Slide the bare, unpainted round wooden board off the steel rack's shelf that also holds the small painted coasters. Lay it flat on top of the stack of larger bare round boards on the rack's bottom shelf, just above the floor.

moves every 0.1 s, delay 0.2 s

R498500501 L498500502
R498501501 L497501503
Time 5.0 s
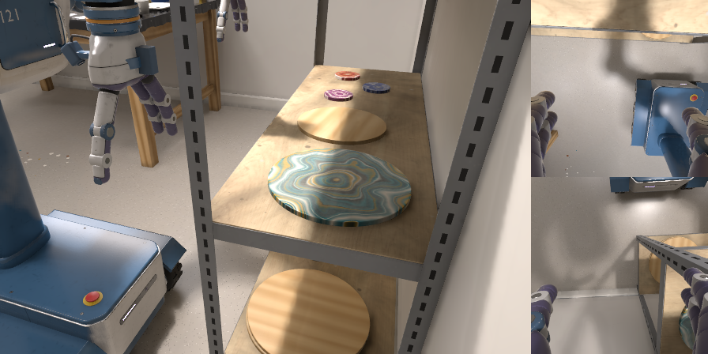C531 R461562369500600500529500596126t500425646i512574647m488574647e391458391 L482551522498600501469501405126t500575645i512426647m488426647e411464557

R499507500e516520495 L497507502e516504481
R499515500e515529495 L497515502e515512481
R499522500e515534495 L497522502e515518483
R499525501e517535495 L497526502e517519484
R498523501e517534495 L497524502e517518483
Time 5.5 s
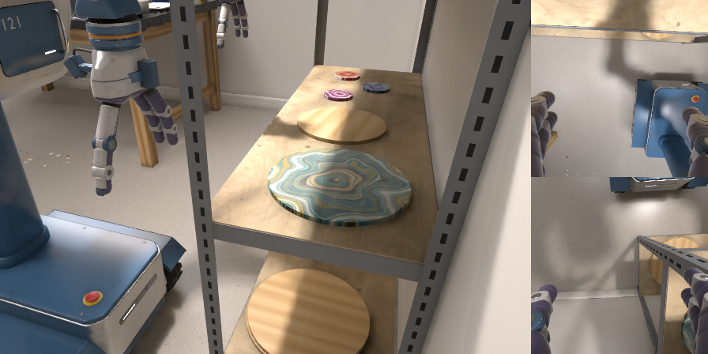C531 R461567369500600500530500596126t500425646i512574647m488574647e392462390 L482556522497600502470501405126t500575645i512426647m488426647e411468557

R498518500e514532495 L497518502e515516483
R498518500e514532495 L497518502e514516483
R499519500e515532496 L497519502e514517483
R499520501e515533496 L497521502e515517484
R499519501e514532496 L498519502e514517484
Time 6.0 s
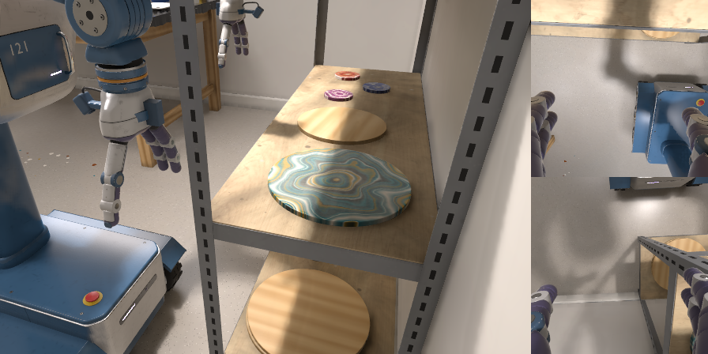C531 R460580369500600500530500596126t500425646i512574647m488574647e392475390 L481570522497600502470501405126t500575645i512426647m488426647e412481557

R498515500e512531496 L497515502e512516483
R499507500e512524496 L497507502e511509483
hold
R498499501
hold
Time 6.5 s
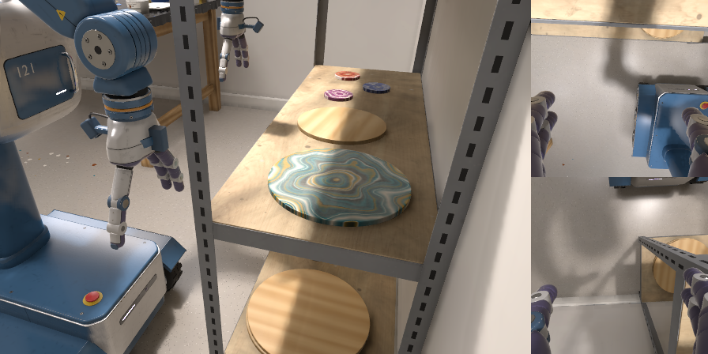C531 R461586369500600500529500596126t500425646i512574647m488574647e392483391 L481576522497600501470501405126t500575645i512426647m488426647e411489556

hold
L502502497498500500500t500498500i500503500m500503500
L508505491495500500500t500488500i500512500m500512500
L518510483491500498500t500488500i500512500m500512500
L528513477488501497500t500492501i500501500m500501500
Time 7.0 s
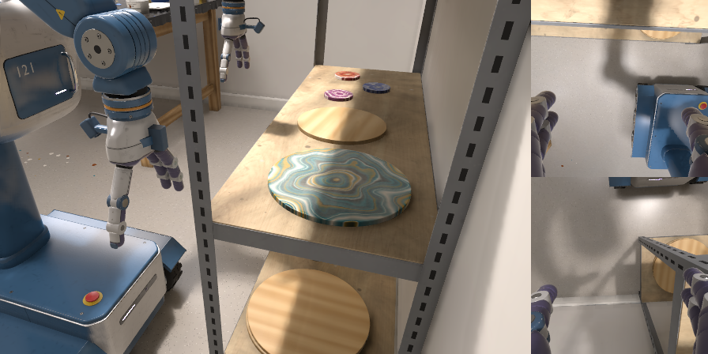C531 R460587369500600500529500596126t500425646i512574647m488574647e392483391 L484577520497600498470497405124t500571646i512430647m488430647e413489554

L536513474486502494500t500488502i500509502m500509502
L540512474485502491500t500501500i500503500m500503500
L543510476486501488500t500501499i500503499m500503499
L545509480488501486500t500501499i500500499m500500499
L547508484490501483500t500482501i500512501m500512501
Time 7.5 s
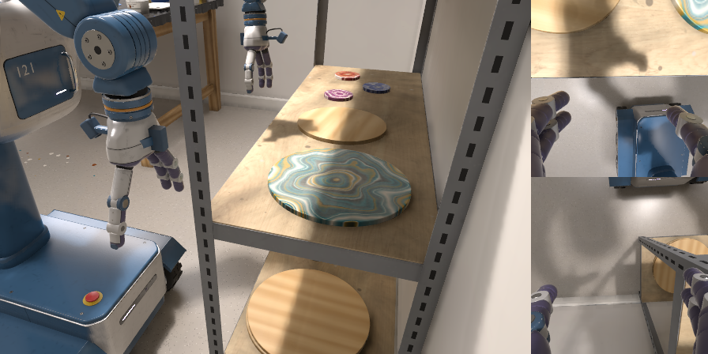C531 R461587369500600500529500596126t500425646i512574647m488574647e392483391 L504584506508597475465479409104t500562647i512440647m488440647e426491544

L548507488492500482500t500496500i500504500m500504500
L549506494494499481500t500504498i500497499m500497499
L549506500497498480500t500510498
L548507505500496480500
L547508509503495481500
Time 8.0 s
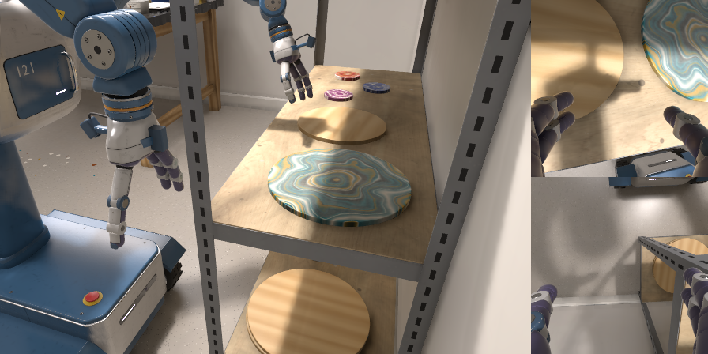C531 R461587369500600500529500596126t500425646i512574647m488574647e392483391 L529588499533587464459479411098t500558646i512443647m488443647e436496537

L544509513505493481500
L542510515506492482500
L539509516507491483500
L536508514507490484500
L533505511507490484500
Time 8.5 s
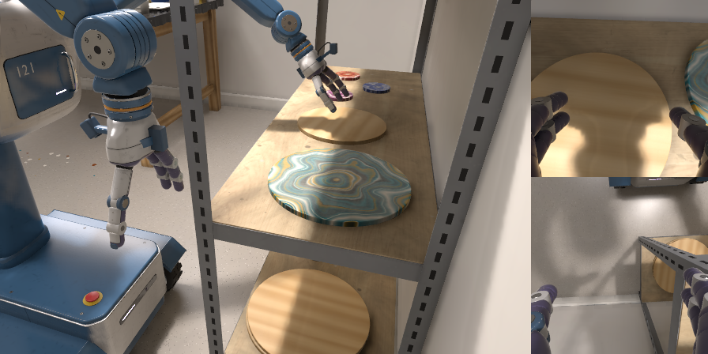C531 R461587369500600500529500596126t500425646i512574647m488574647e392483391 L557594506565572478466502406105t500562645i512439646m488439646e447507529

L531503509506490484500
L529498504505490483500
L528494498504491482500
L525496494505492483500
L523500491506491485500
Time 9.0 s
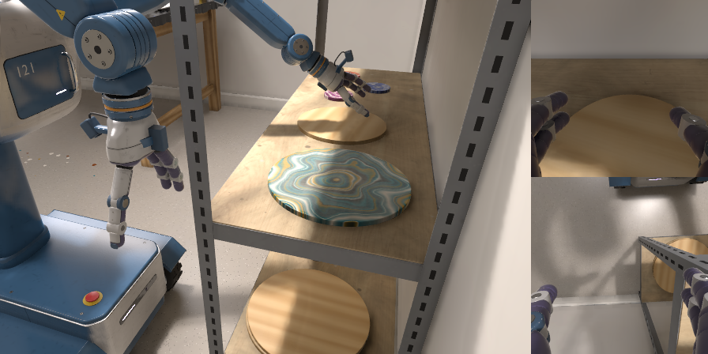C531 R460587369500600500529500596126t500425646i512574647m488574647e392483391 L576594509585552497486518403105t500562645i512439646m488439646e455518518

L516508491507490490500
L507515492506490496500
L499518493504492500500
L495517493503494502500
L492512495502497502500
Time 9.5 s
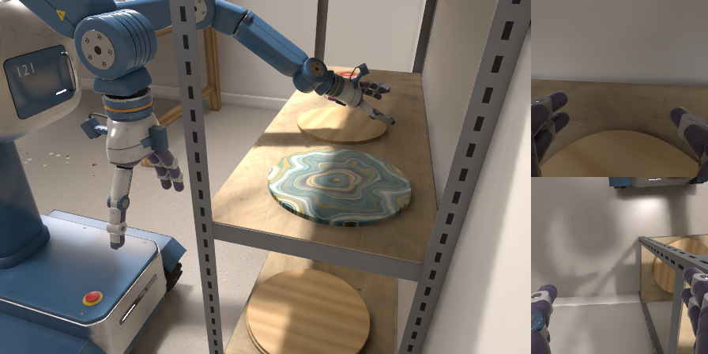C531 R461587369500600500529500596126t500425646i512574647m488574647e392483391 L586599504590540516504530405105t500562645i512439646m488439646e460536504

L490507497501499502500
L490502501
L490499502
hold
hold
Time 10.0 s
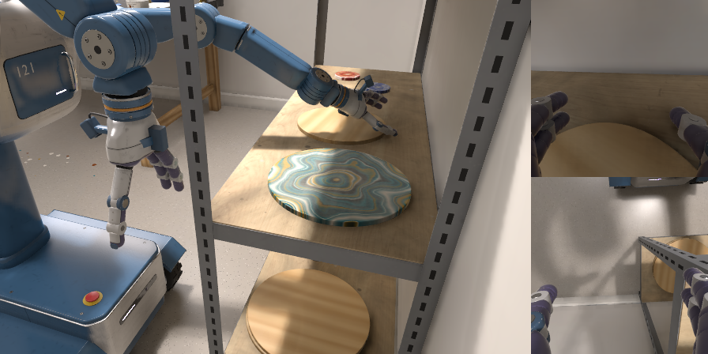C531 R461587369500600500529500596126t500425646i512574647m488574647e392483391 L587604501588542520506532405105t500562645i512439646m488439646e460542502

hold
hold
L489500503
L488502504500500499500
L488504504500500498500
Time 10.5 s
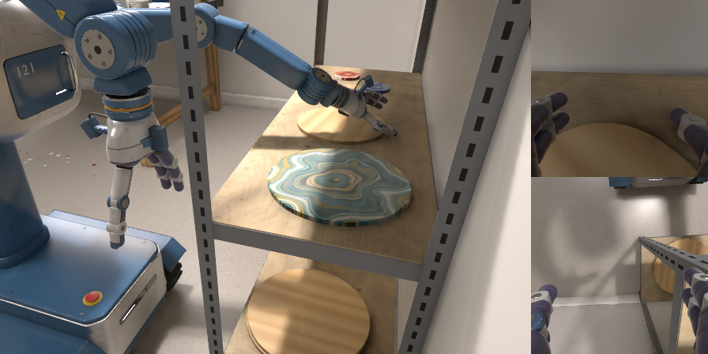C531 R461587369500600500529500596126t500425646i512574647m488574647e392483391 L587604501589542520506532405105t500562645i512439646m488439646e460542502

L489504504500500498500
L489504503
L489504503
L489504503
L490504503
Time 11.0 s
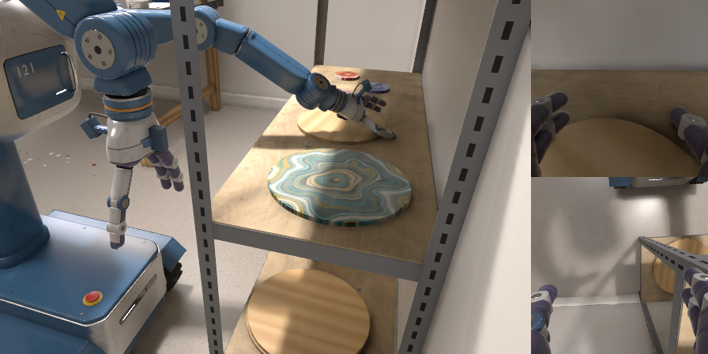C531 R461587369500600500529500596126t500425646i512574647m488574647e392483391 L587607502589541520507531405105t500562645i512439646m488439646e460544502

L489498503
R499500501
Lt500501500
hold
hold
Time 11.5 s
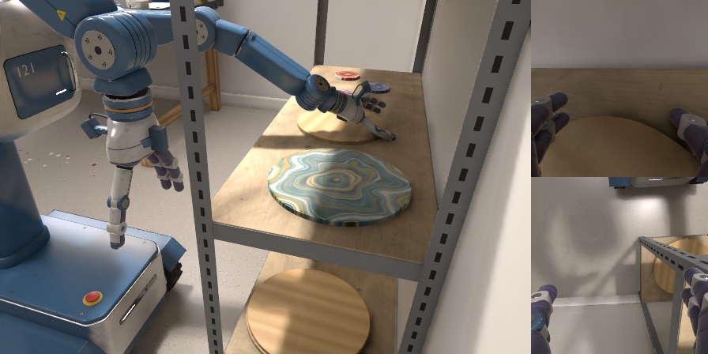C531 R460587369500600500529500596126t500425646i512574647m488574647e392483391 L587607502589540519506531405105t500561645i512439646m488439646e460544502

hold
L488498505
L485499509
L480499515500500501500
L474499521500501503500
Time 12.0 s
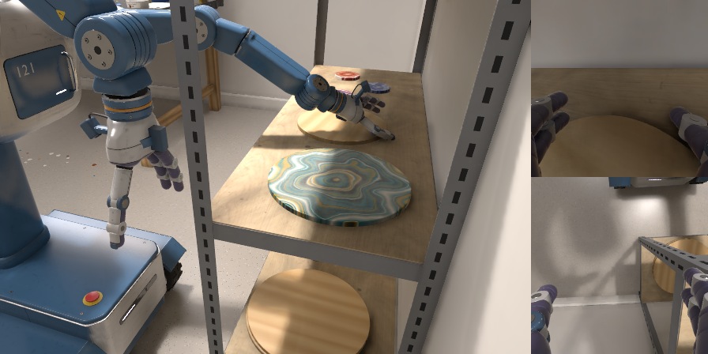C531 R460587369500600500529500596126t500425646i512574647m488574647e392483391 L586607503589540519506531405106t500562645i512439646m488439646e460544502

L466500529500501507500
L460501536499501510500
L457501540499501511500
L457500541500501512500t500498500
L459500541501501512500t500498501
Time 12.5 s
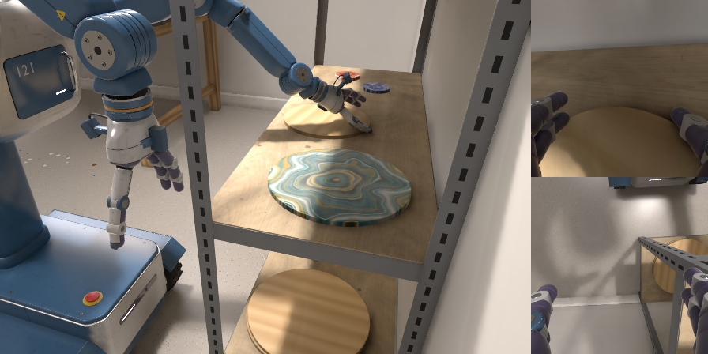C531 R460587369500600500529500596126t500425646i512574647m488574647e392483391 L572606515585550517502530405107t500563645i512439646m488439646e458526512

L462500538501501511500t500498501
L466500533500501510500t500498501
L473501527500501509500
L481501519501501506500
L487501511501500503500
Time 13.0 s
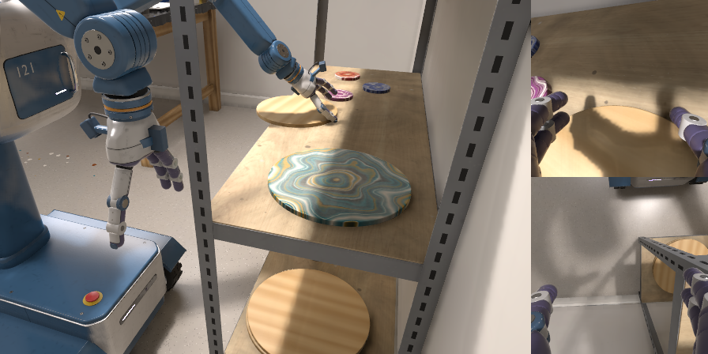C531 R460587369500600500529500596126t500425646i512574647m488574647e392483391 L552607535574566514493528404105t500562646i512439646m488439646e447512538

L492501506501500502500
Lt500499500
hold
hold
L496495499
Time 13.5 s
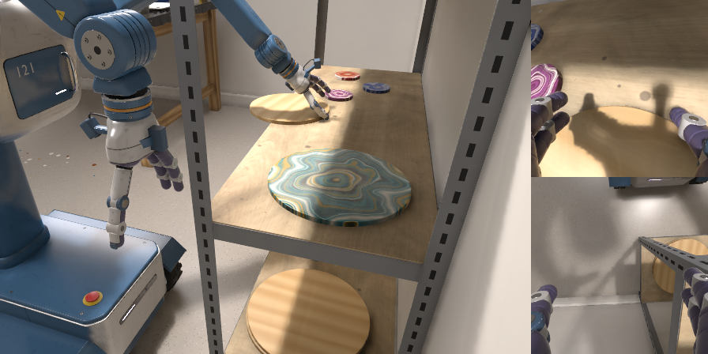C531 R460587369500600500530500596126t500425646i512574647m488574647e392483391 L550607538572569514491528404105t500562646i512439646m488439646e445511542

L493488495502501500500t500494500i500507500m500507500
L479484485504503500500t500488499i500513500m500513500
R498499500 L463486474507504501500i500513500m500513500
L451490469509505501500t500493500i500513500m500513500
L447494470509506501500t500496500i500513500m500513500
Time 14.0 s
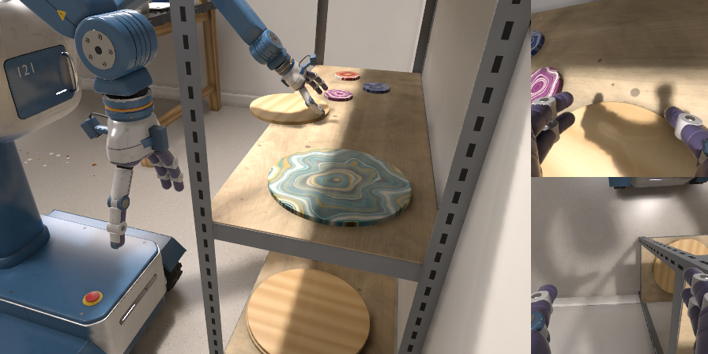C531 R460587369500600500529500596126t500425646i512574647m488574647e392483391 L541601530572568515487534407085t500552645i512450646m488450646e441504542

L443498473509507501500t500496500i500513500m500513500
L442500476510507501500t500494500i500512500m500512500
L441502477512509499500t500491500i500512500m500512500
L442505479515511498500t500491500i500510500m500510500
L458514485518513496500t500488500i500505500m500505500
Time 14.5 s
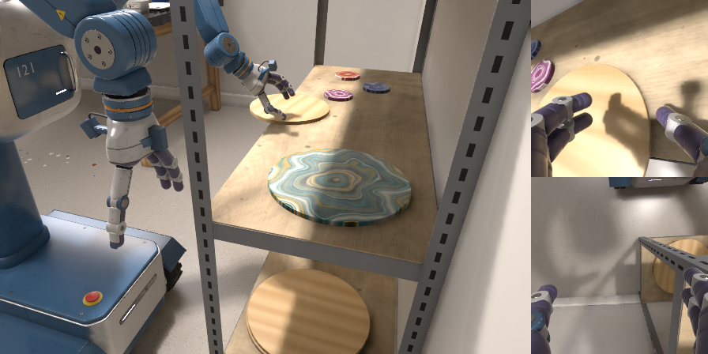C531 R460587369500600500529500596126t500425646i512574647m488574647e392483391 L515600516573566517477548416063t500546645i512466646m488466646e434495539

L476522492521515494500t500488500i500504500m500504500
L489523499522516491500t500492500i500500501m500500501
L496519507522516488500t500493499i500508499m500508499
L495513515522514485500t500496500i500501500m500501500
L491508523522511483500t500490498i500508498m500508498
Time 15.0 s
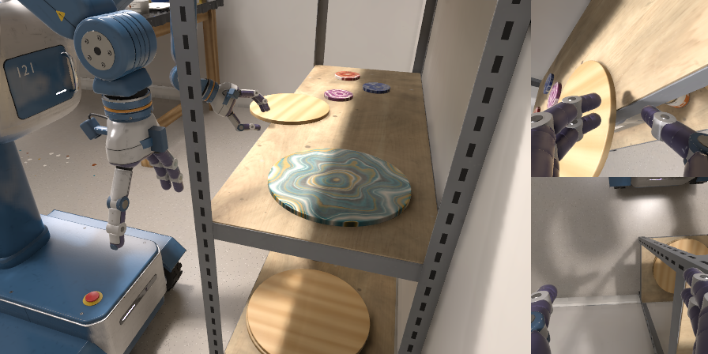C531 R460587369500600500529500596126t500425646i512574647m488574647e392483391 L500609511587547517466581451039t500530645i512474647m488474647e446503522

L481507533521508484500t500499500i500497500m500497500
L472507543521505485500
L471505545518500488500t500503501i500496501m500496501
L476504540513497492500
L482502529509497495500
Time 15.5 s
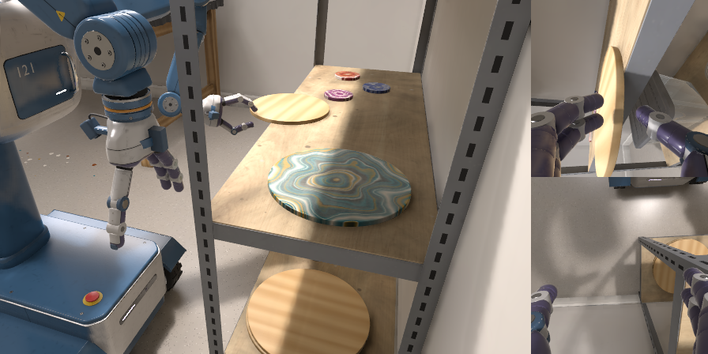C531 R460587370500600500529500596126t500425646i512574647m488574647e392483391 L490613528597516518486598489035t500527645i512475646m488475646e448532553

L488501520505498498500
L494499510502500499500
hold
L499498503500500500500
L499498503
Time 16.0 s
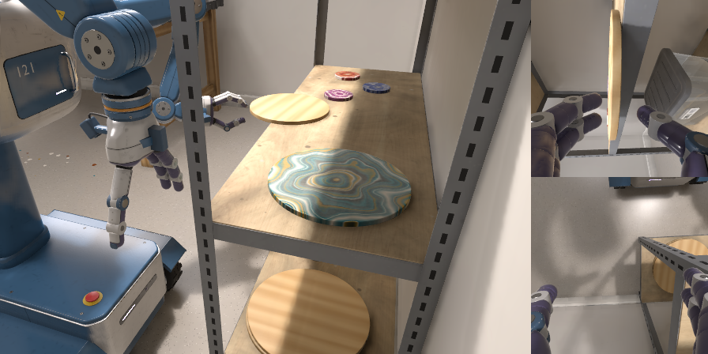C531 R460587369500600500529500596126t500425646i512574647m488574647e392483391 L485614536597510522491600498036t500527645i512474647m488474647e440540565

hold
hold
hold
hold
L499497503
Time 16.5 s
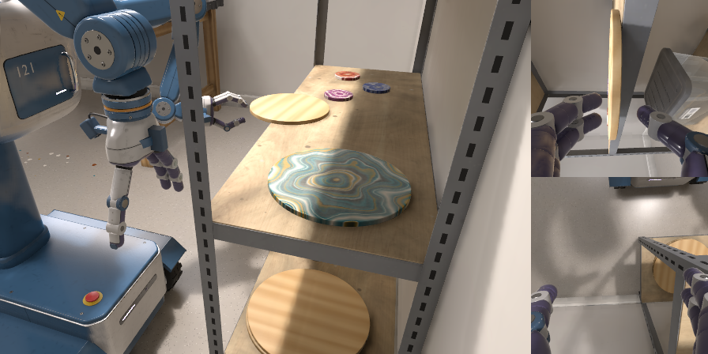C531 R460587369500600500529500596126t500425646i512574647m488574647e392483391 L485614536597510523490600498036t500527645i512474647m488474647e441540565

hold
hold
hold
L503498504500500499500
L509498505500501498500
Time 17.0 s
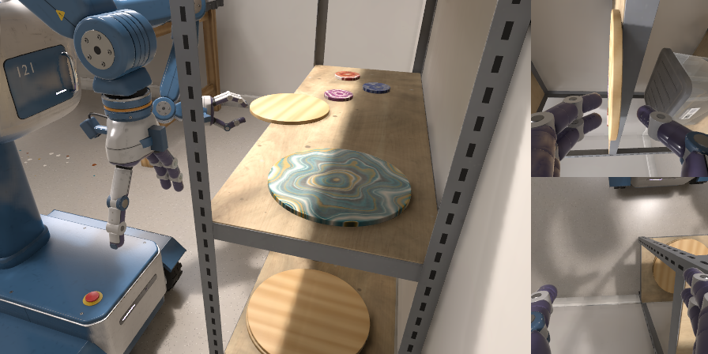C531 R460587369500600500529500596126t500425646i512574647m488574647e392483391 L485613536597510522490600498036t500527645i512474647m488474647e440540566

L519498506501501496500
L527498508501501494500t500496500i500505500m500505500
L532498508501500495500
L533498509501500497500t500496500i500505500m500505500
L530497508t500496500i500505500m500505500
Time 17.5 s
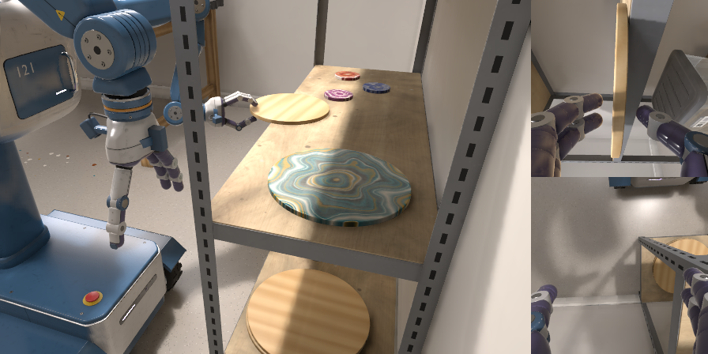C531 R460587369500600500529500596126t500425646i512574647m488574647e392483391 L497614539598502522498600499030t500524645i512477647m488477647e446538558

L525497507500500499500t500496500i500505500m500505500
L517498505t500496500i500505500m500505500
L509499504t500496500i500505500m500505500
L503499503t500496500i500505500m500505500
Lt500496500i500505500m500505500
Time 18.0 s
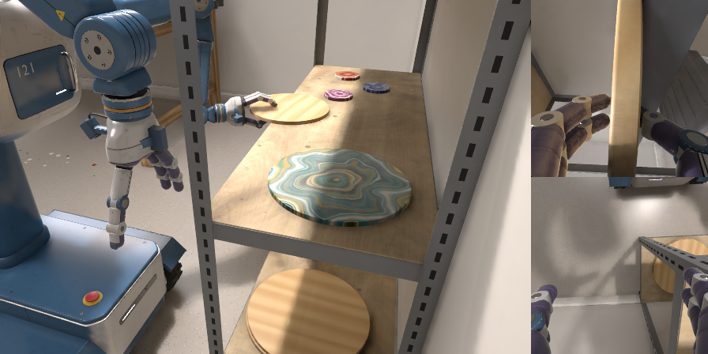C531 R460587369500600500529500596126t500425646i512574647m488574647e392483391 L509613541598500522500600500017t500519645i512484647m488484647e448536554

Lt500496500i500505500m500505500
Lt500496501i500505500m500505500
Lt500496501i500501500m500501500
Lt500495497i500506497m500506497
Lt500483490i500516492m500516492
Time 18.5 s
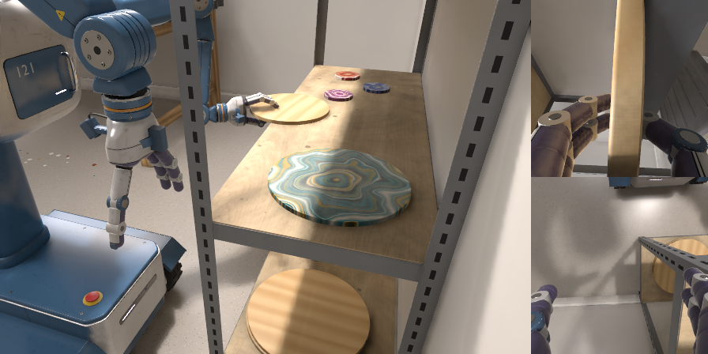C531 R460587369500600500529500596126t500425646i512574647m488574647e392483391 L510613541598500522500600500009t500514646i512488648m488488648e448536554

Lt500473482i500525487m500525487
Lt500471482i500526487m500526487
Li500525487
L497498501
L496493501
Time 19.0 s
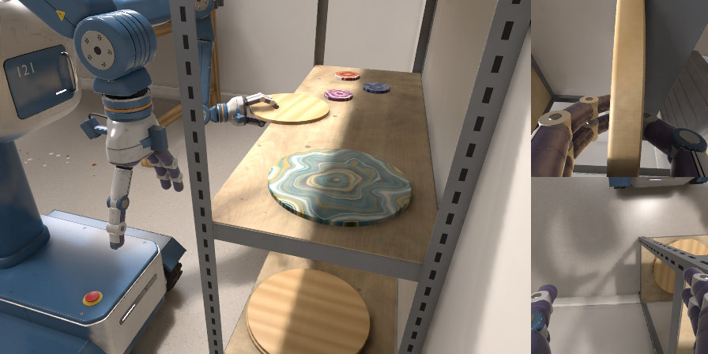C531 R460587369500600500529500596126t500425646i512574647m488574647e392483391 L510613541598500522500600500005t500512644i512490646m488489646e448536554

L494487501
L492475501
L487467499500502499500
L477470488501506497500
L468480477501511494500
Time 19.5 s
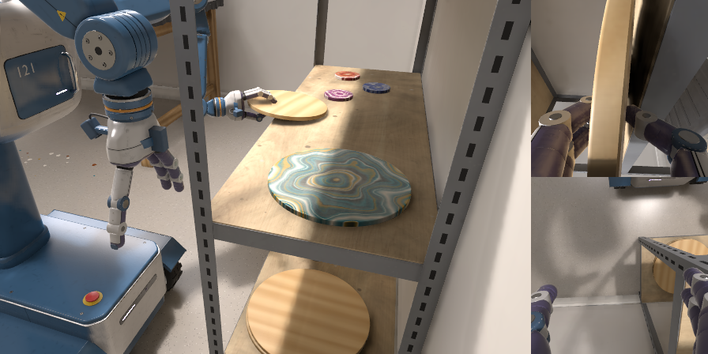C531 R461587369500600500529500596126t500425646i512574647m488574647e392483391 L508607541598500522500600500005t500512644i512489646m488489647e443534561

L462490471501515493500t500474485i500526486m500526486
L459498472501516494500
L456502474501516494500
L454504476500516494500
L453505479500517495500
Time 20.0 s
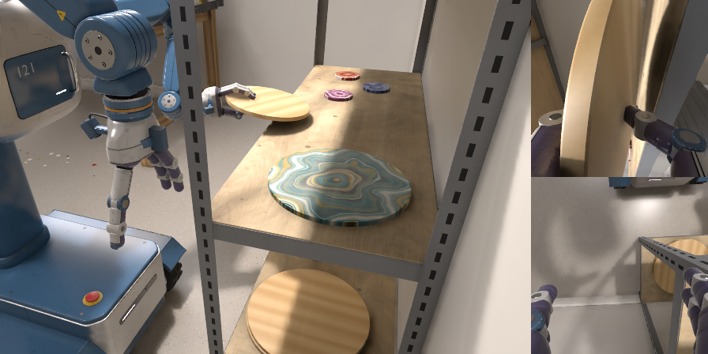C531 R460587369500600500529500596126t500425646i512574647m488574647e392483391 L490601526600492500508600500005t500511643i512489647m488489647e429541576

L451505483499516495500
L448504489499515495500
L449506491499514497500
L451512495500513500500
L457520499501513502500i500527485m500527485
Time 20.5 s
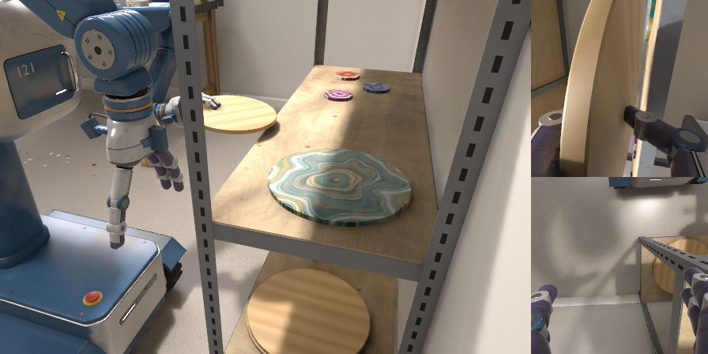C531 R460587369500600500529500596126t500425646i512574647m488574647e392483391 L462605514594484471515599495005t500511643i512489647m488489647e426553578

L471528506502515503500
L489533510502515504500
L501530513502513503500
L508523512501510502500
L508514510500506501500
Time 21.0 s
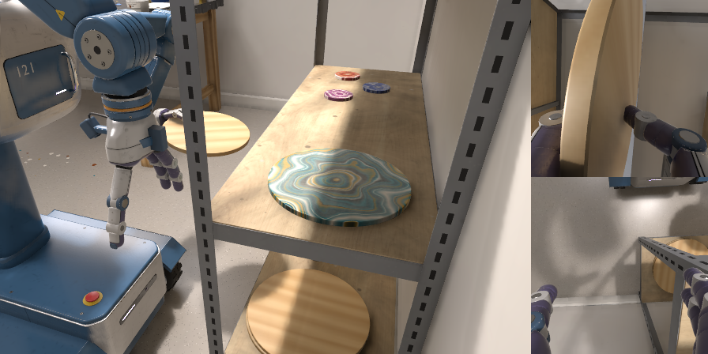C531 R460587369500600500529500596126t500425646i512574647m488574647e392483391 L450620516585490448508600495005t500511643i512489647m488489647e421557581

L505507506500504501500
hold
L500498502
hold
hold
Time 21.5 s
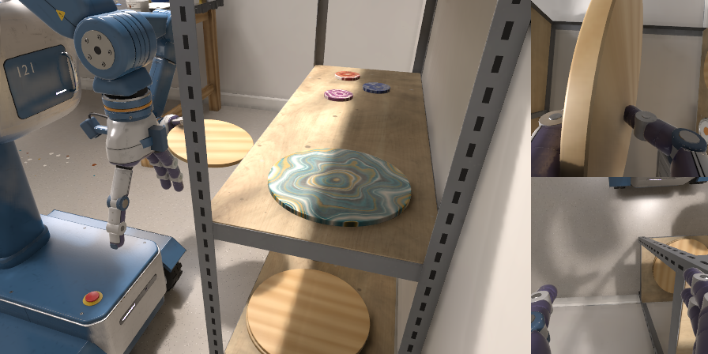C531 R460587369500600500529500596126t500425646i512574647m488574647e392483391 L453625518581492442506600495005t500511643i512489647m488489647e422557581

hold
Lt500475486m500527484
L498497501
L498496502499500499500
hold
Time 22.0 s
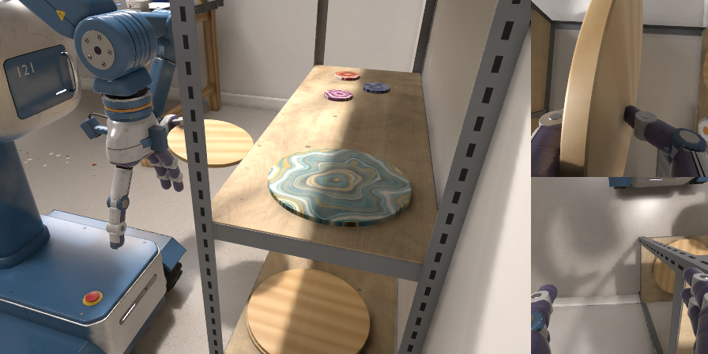C531 R460587369500600500529500596126t500425646i512574647m488574647e392483391 L453625518581493442506600496005t500511643i512489647m488489647e421557581

hold
L499497501500500499500
hold
R499501500 L499499501e509501495
R499506500e514518495 L499504501e506506496
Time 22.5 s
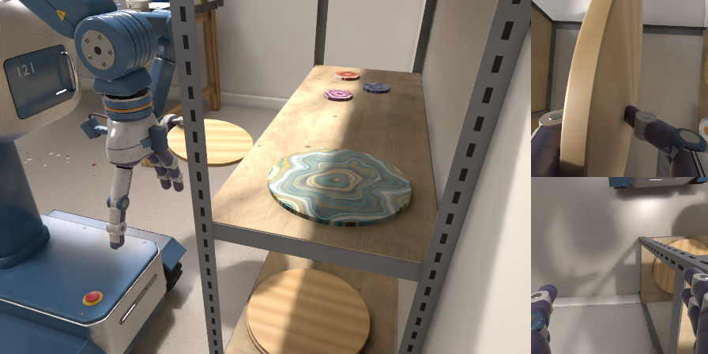C531 R460587369500600500529500596126t500425646i512574647m488574647e392483391 L453625519581492442507600495005t500511643i512489647m488489647e421557581

R498513500e514525495 L499511501e506513496
R498519501e514531496 L499517500e512519492
R499524501e516534495 L499523500e525525483
R499527500e517536495 L499526501e532529477
R499523500e515533495 L500522500e520525485
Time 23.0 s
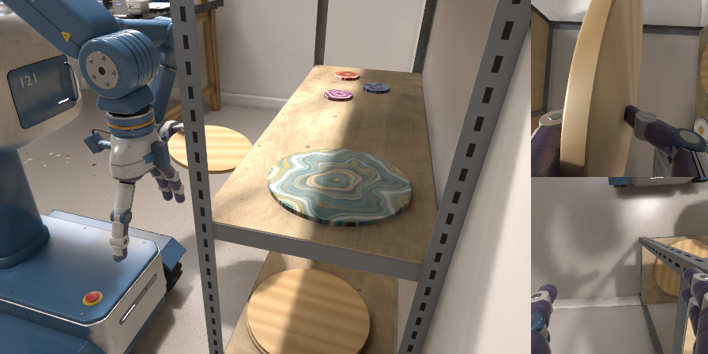C531 R460596370500600500530500596126t500425646i512574647m488574647e392492390 L452634519581492442506600495005t500511643i512489647m488489647e424566579

R498521500e514533496 L500519500e511522492
R498519500e513532496 L499518501e506521496
R499520500e513532496 L499519501e507521495
R499519501e513532496 L499519500e506520495
R498519501e513532496 L499518500t500476487i500527484m500528484e504520497
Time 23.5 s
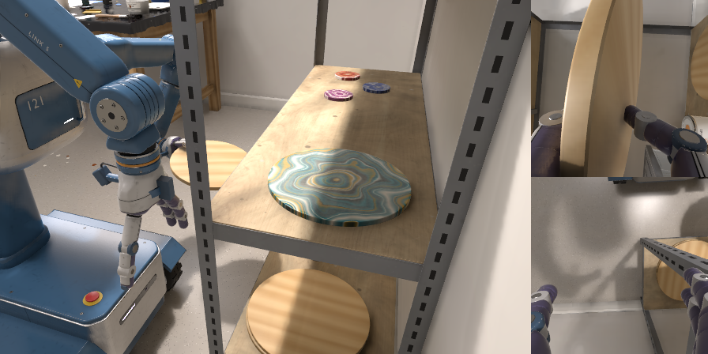C531 R460607369500600500529500596126t500425646i512574647m488574647e393501390 L453645519581492442507600495005t500511643i512489647m488489647e428576577

R498519500e513531496 L499518501e504520497
R498517500e512531496 L499515501e495517504
R499511500e511526497 L499509500e484511512
L499502501e494505504
Le506501496
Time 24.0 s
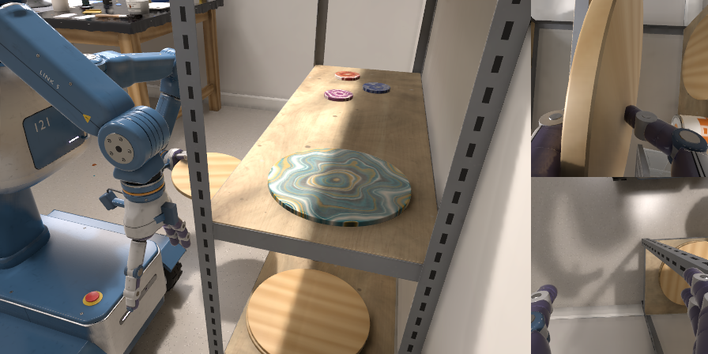C531 R460618369500600500529500596126t500425646i512574647m488574647e392513390 L453656518581492442507600495005t500512643i512489647m488489647e425587579

hold
hold
hold
L503500500500501500500
L507505498
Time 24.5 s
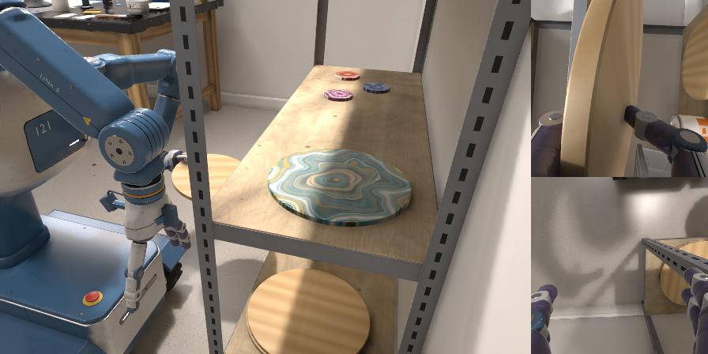C531 R460618369500600500529500596126t500425646i512574647m488574647e392515390 L452656519581492442507600495005t500512643i512489647m488489647e421588581

L514511494501502501500
L520518490502504502500
L525524487502505503500
L529530484502505503500
L530532480502504502500
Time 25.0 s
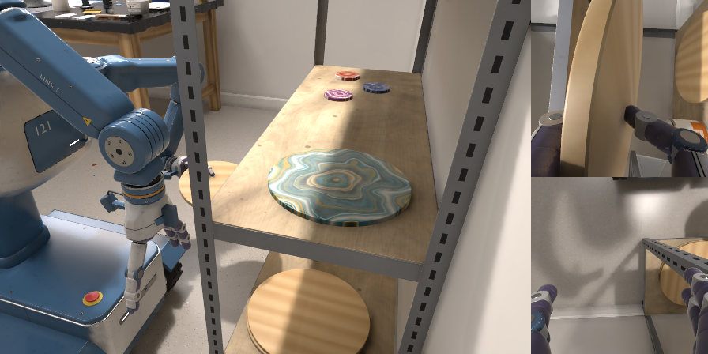C531 R460618369500600500529500596126t500425646i512574647m488574647e392515390 L460663515578496438504600497005t500512643i512489647m488489647e435591571

L528532478501503501500
L526532477501502501500
L525533475501502500500
L524534474
L523534473500501501500
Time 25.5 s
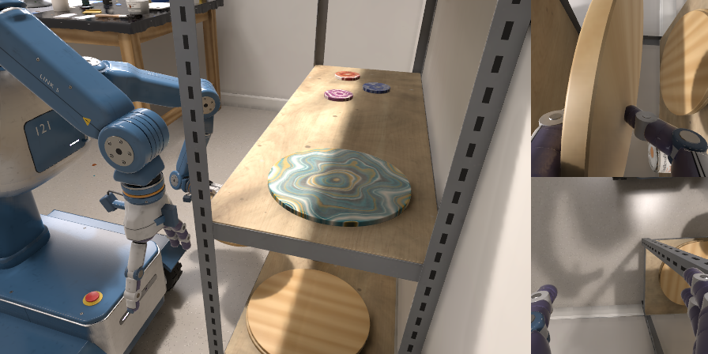C531 R460618369500600500529500596126t500425646i512574647m488574647e392515390 L477684503573500432500600500005t500512643i512489647m488489647e453606536

L521533472
L520533471501500501500
L520533470
L519532470502499501500t500476488i500528484m500528483
L516528473
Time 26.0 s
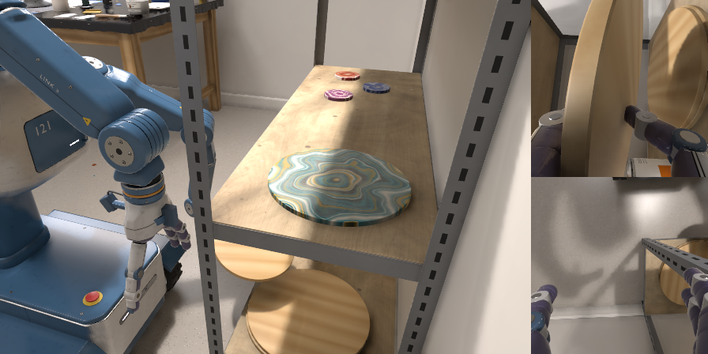C531 R460618369500600500529500596126t500425646i512574647m488574647e392515390 L489703487572501430499600501005t500512643i512489647m488489647e449622517

L513524477502499502500
L509521483503499503500
L505519490504499504500
L502518495504499504500
L501516498504500504500
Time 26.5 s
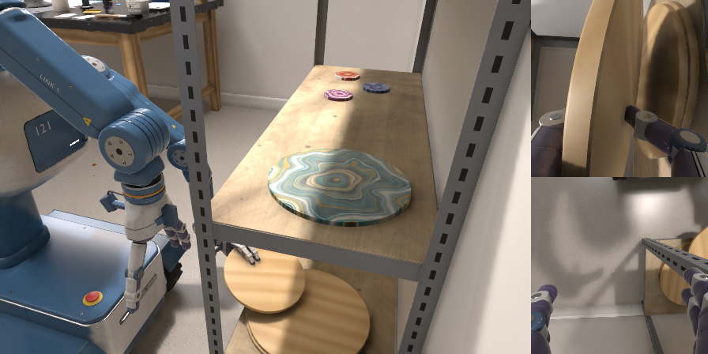C531 R460618369500600500529500596126t500425646i512574647m488574647e392515390 L495717476572508431495600505005t500512644i512490647m488490647e442632509

L500516499504500504500
L500515500505500504500
L499512500504500504500t500473486i500525485m500526485
L499507500502500503500
Lt500471484i500523486m500524486
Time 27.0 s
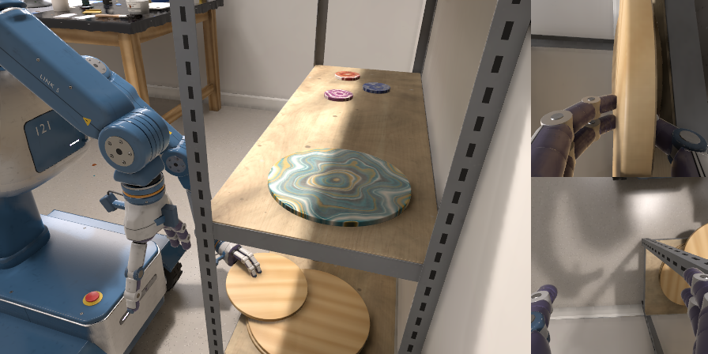C531 R460618369500600500529500596126t500425646i512574647m488574647e392515390 L496727475571518432487598513005t500515645i512492645m488492645e438637509

hold
L499497500501500500500
hold
hold
hold
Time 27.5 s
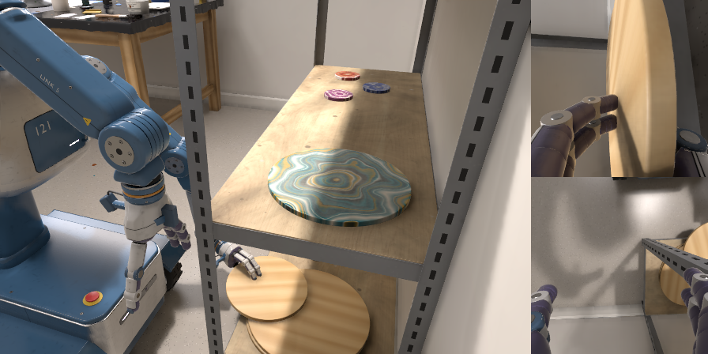C531 R460618369500600500529500596126t500425646i512574647m488574647e392515390 L496728475571520432486598514005t500515646i512492645m488492645e438637509

Lt500470483i500522488m500523487
hold
L499498499
hold
L499497500
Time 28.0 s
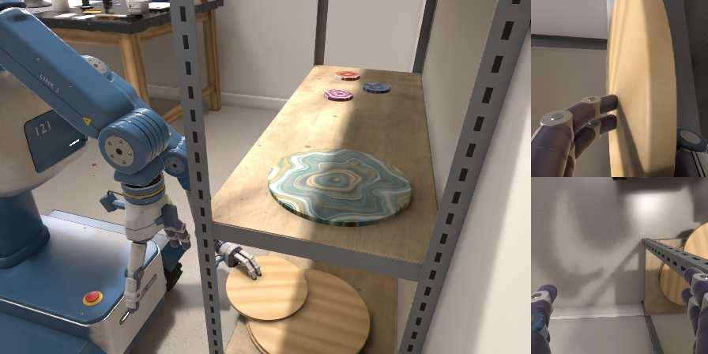C531 R460618369500600500529500596126t500425646i512574647m488574647e392515390 L496728475571520432486598514005t500515646i512492645m488492645e438637509

hold
hold
L499498500500500501500
L499500500501499501500
L499502500
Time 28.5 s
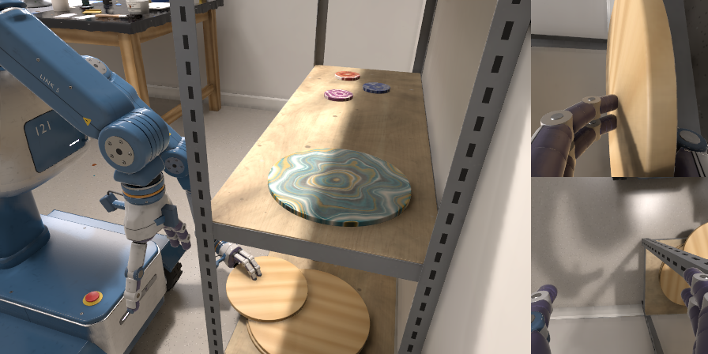C531 R460618369500600500529500596126t500425646i512574647m488574647e392515390 L496729475571520432485598514005t500515646i512492645m488492645e438637509

L498502500
L498502500m500522488
L498502500
L498501500500500501500
L498502500
